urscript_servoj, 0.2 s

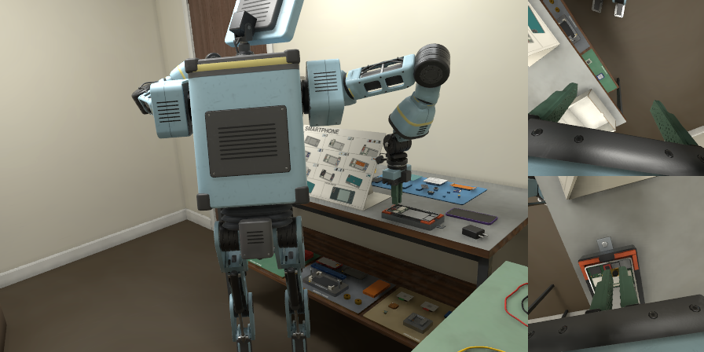R joints 69 124 -122 136 -130 37 -18, 37 -486 55, 1 0 -100, 70 -71 0, 11. L joints 101 37 -66 111 -81 112 -104, 400 163 364, 0 0 -100, 0 100 0, 110. Torso joints 500. Base. Camera -1405 -126 613, 96 7 -29, 4 -100 -9
servoj([1.2008, 2.1623, -2.1367, 2.3735, -2.2656, 0.6412, -0.3124]) # right
rq_move(229) # right
servoj([1.7672, 0.6453, -1.1517, 1.9383, -1.4194, 1.9561, -1.8194]) # left
rq_move(0) # left
set_torso([0.500])
set_base([0.000, 0.000, 0.0000])

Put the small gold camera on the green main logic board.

servoj([1.2135, 2.1436, -2.1561, 2.3573, -2.2789, 0.6364, -0.2995]) # right
rq_move(236) # right
servoj([1.7673, 0.6444, -1.1521, 1.9374, -1.4197, 1.9561, -1.8194]) # left
